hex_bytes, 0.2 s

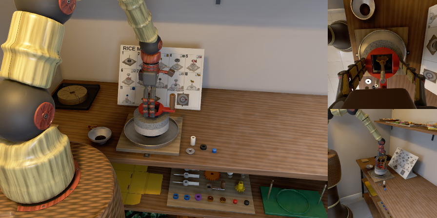R -46 693 1094, -1 100 0, 11 0 99, 105. Base. Camera 840, 1 54 84, 100 -1 0

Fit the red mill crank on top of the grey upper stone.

7FF804864800800800473800800800
